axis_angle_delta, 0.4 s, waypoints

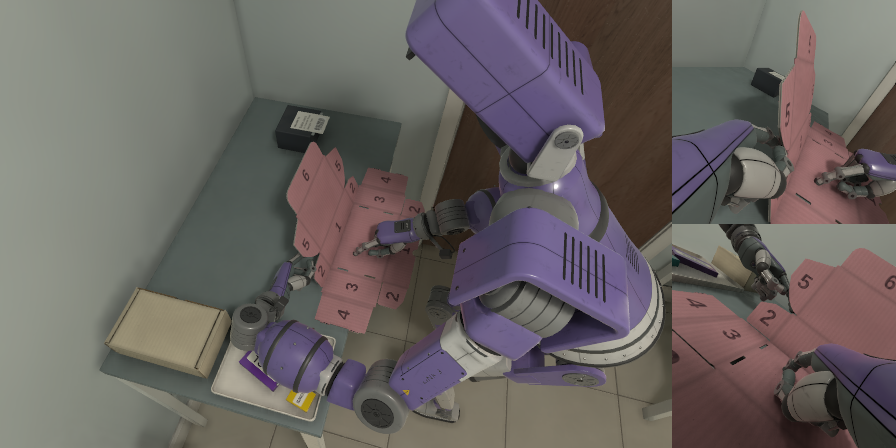R 308 -55 721, 26 8 -96, 93 23 27, 0, tips 33 78 95, 29 111 121, 5 40 64, -10 38 59. L 421 92 789, -68 -52 -52, -62 79 2, 0, tips 32 -78 95, 28 -109 121, 6 -40 64, -10 -37 58. Base. Camera 236 501 1670, 18 -53 -83, -95 -32 -1

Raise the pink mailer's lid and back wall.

right position: -0.1 -0.3 -1.4; rotation: -0.46 0.89 0.03 3.9; thumb: 0.0 0.0 0.1; index: -0.3 -3.2 0.6; middle: 0.0 0.0 0.0; ring: 0.0 0.0 0.1
left position: 0.6 0.5 -0.2; rotation: 0.97 -0.13 0.21 5.0; thumb: 0.0 0.0 -0.1; index: 0.0 -0.1 0.0; middle: 0.0 0.0 0.0; ring: 0.0 0.0 0.0
base: 0.0 0.0 0.0
